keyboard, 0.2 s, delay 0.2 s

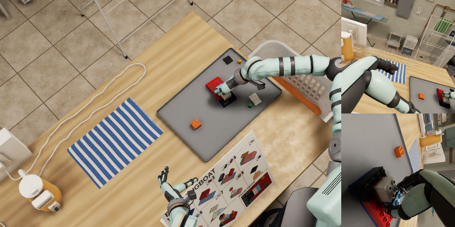R 85 1647 807, -27 89 38, -82 0 -58, 26, tips 12 20 105, 17 59 105, 3 59 105. L -72 1339 367, 43 53 74, 90 -19 -39, 81, tips 13 10 103, 18 -89 104, 3 -90 105. Base. Camera 1701, -7 92 39, 100 8 0

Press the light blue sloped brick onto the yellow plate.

R> r1 k1 l1 x15 thumb -1 -4 1 index 0 3 1
